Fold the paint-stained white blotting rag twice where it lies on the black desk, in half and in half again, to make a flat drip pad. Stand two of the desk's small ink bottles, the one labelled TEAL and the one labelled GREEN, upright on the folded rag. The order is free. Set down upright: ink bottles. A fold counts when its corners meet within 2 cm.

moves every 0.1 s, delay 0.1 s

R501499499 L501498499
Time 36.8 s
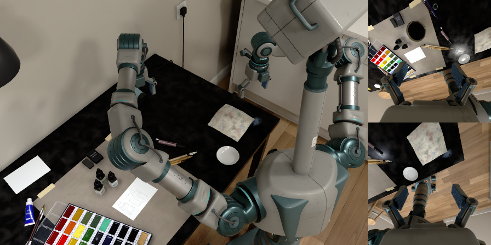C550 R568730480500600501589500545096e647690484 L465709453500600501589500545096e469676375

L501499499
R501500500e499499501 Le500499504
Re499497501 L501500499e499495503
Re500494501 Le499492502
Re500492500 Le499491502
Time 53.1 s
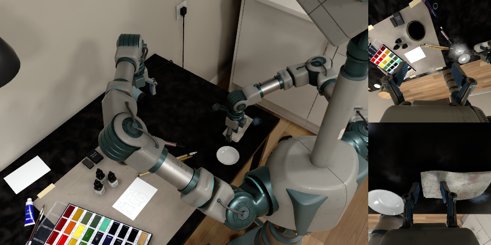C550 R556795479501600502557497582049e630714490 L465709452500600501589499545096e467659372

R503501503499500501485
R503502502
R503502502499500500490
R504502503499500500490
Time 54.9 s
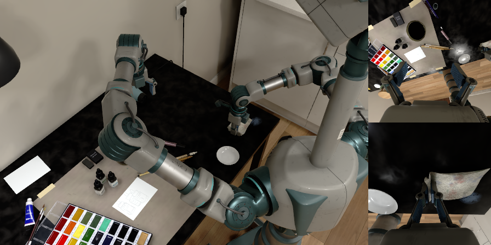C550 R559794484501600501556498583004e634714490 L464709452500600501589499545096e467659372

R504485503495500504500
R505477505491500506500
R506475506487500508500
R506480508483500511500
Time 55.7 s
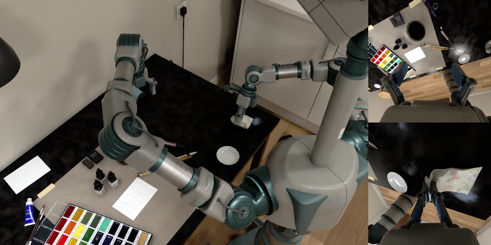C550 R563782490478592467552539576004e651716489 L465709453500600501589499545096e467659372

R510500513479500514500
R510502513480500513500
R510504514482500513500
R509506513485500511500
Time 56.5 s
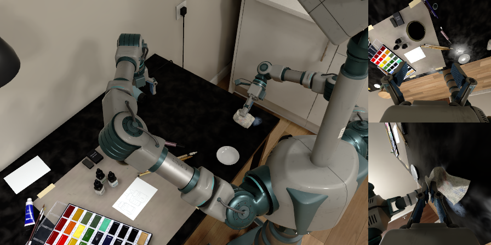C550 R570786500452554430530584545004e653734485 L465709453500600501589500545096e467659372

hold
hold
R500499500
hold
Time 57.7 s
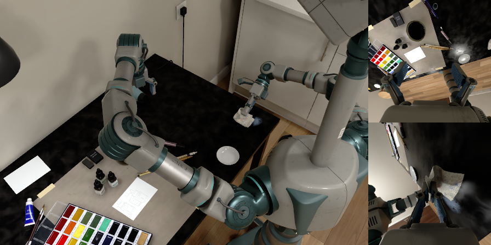C550 R573786503448554434533584543004e655733484 L465709453500600501589500545096e467659372

R510508510500504500500
R506508506500501500510
R503504503500500500500
R503498503500500500516
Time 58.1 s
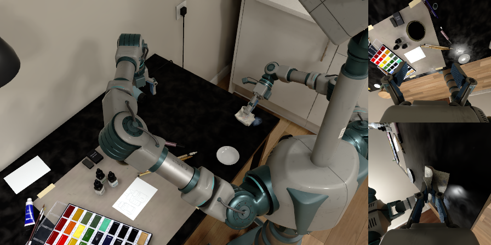C550 R577790508445554436535584541013e656734484 L465709453500600500589500545096e467659372

R504495502
R504494502
R506491505
R508486509
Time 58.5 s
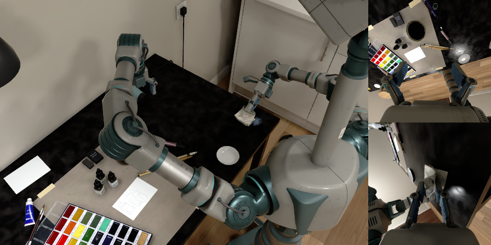C550 R578789509445554436535584541024e655734484 L465709453500600501589500545096e467659372

R510481511
R509478511502500499511
R504480506507500495500
R497485499513500489524
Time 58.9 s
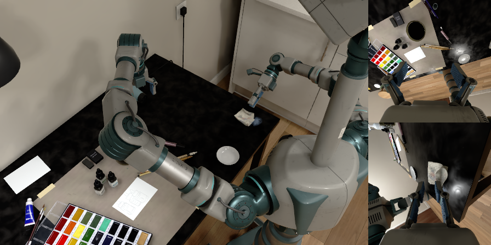C550 R582781514446556437537583542029e657731485 L465709453500600501589500545096e467659372

R492488493516500486500
R489488490518500485517e503474504
R488489489518500485500e498473505
R487489489518500485518
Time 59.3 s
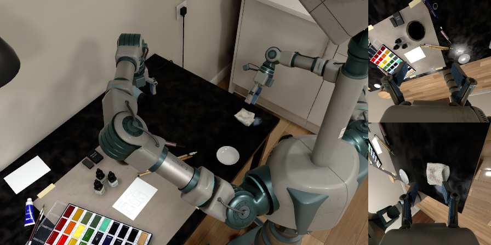C550 R578776512460579454552561560062e661721486 L465709453500600500589500545096e467659372

R487489490518500485500
R487488490518499485518
R488489489518500484500
R489489490518500485514
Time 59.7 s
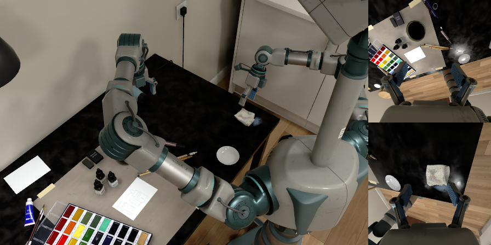C550 R572772508481596478562529573087e657710488 L465709453500600500589500545096e467659372

R490489492516500487500
R492491493513500489500
R496494495508500493500
R499497498
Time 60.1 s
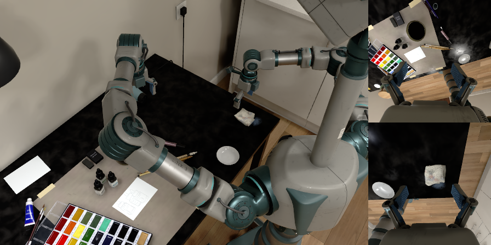C550 R568768505499600500565501576096e647703489 L465709453500600501589500545096e467659372

hold
hold
hold
hold
R506505502495500504489
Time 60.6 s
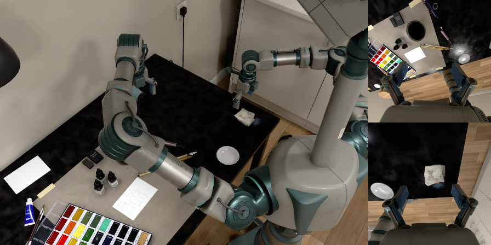C550 R568768505500600500565500576096e646702489 L465709453500600501589500545096e467659372

R512511505490499508468e517512499
R518517509486499512500
R522521513483500515462
R523523514481500516500
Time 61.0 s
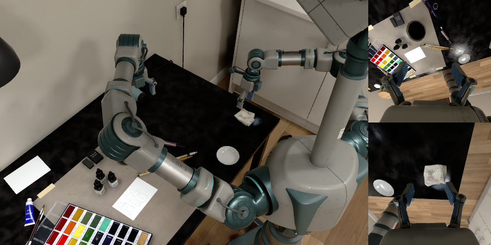C550 R572773507490599488564516575064e653706489 L464709452500600501589499545096e467659372

R522522513482499515481
R518517510486499512500
R512511506491500509500
R506504502496500505500
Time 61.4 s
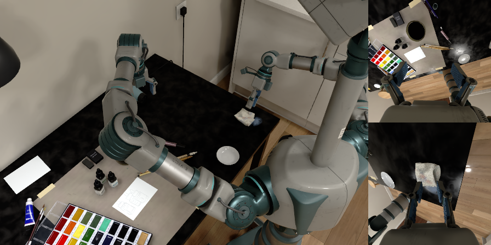C550 R581783513470588463556548568034e661718486 L465709453500600501589500545096e467659372

hold
R500498499500500500500
hold
R500499499
R500500498499500500497
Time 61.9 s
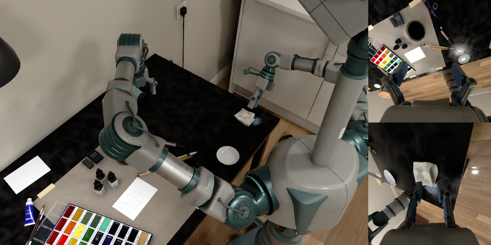C550 R582784513466585460554553565034e662720486 L465709453500600501589500545096e467659372

R502503497496500503500
R504506496492500506500
R505509496489500508500
R504509496489500509500
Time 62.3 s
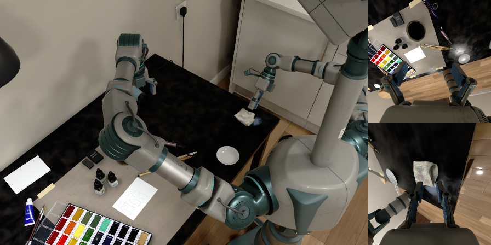C550 R583786513462581454551559562031e662723485 L465709453500600501589500545096e467659372

R502508496492500506500
R500504495496500503497
R498502494498500502500e495501501
R497500494500500501493e496499501
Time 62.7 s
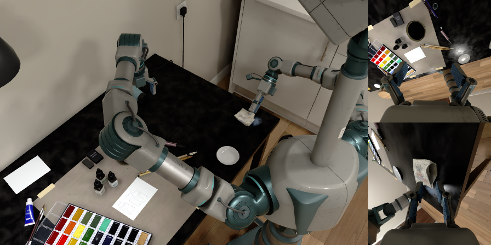C550 R584790511455570445545571554031e661728484 L465709453500600501589500545096e467659372

R495499494
R496500494500500499493
R497500495
R498500497500500500493
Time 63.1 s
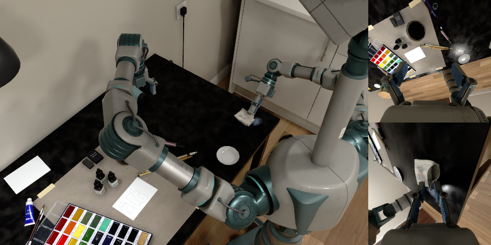C550 R582791509455570445545571554017e661728484 L465709453500600501589500545096e467659372

R499501498
R501501499500501500495
R501501500500501500495
R501500500
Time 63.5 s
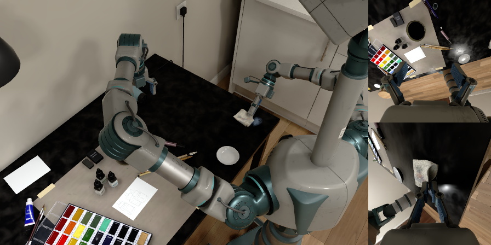C550 R582792509455570445545571553003e660729484 L465709453500600501589500545096e467659372

R501500500
hold
hold
hold
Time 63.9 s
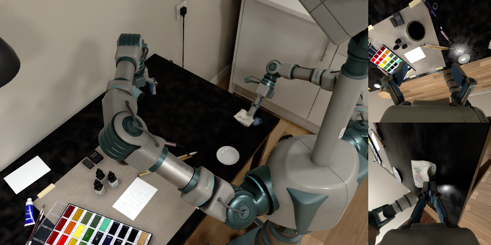C550 R582793509454570445545572553003e660729484 L465709453500600501589500545096e467659372

R500492496500501501500
R499486492500502502500
R498486489499504502500
R498490488497505503500
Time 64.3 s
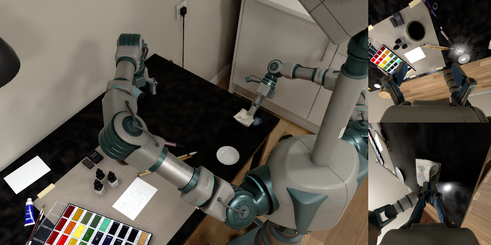C550 R581789507452569446545572552003e663728484 L465709453500600500589500545096e467659372

R499494492
R500497497498501501500
hold
hold
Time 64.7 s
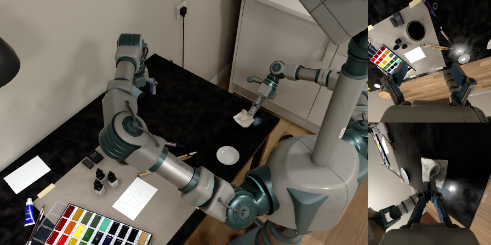C550 R581788505448566446546575548003e666728483 L465709453500600501589500545096e467659372

R500499499
R501502498500503500500
R501504497500506500500
R501505498500506500500
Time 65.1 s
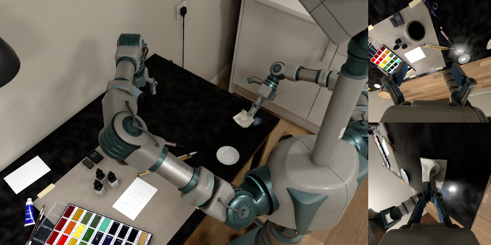C550 R581789504447566447547575546003e667728482 L465709453500600501589500545096e467659372

R501505498500505500500
R501504499
R500502499500501500510
R499498498
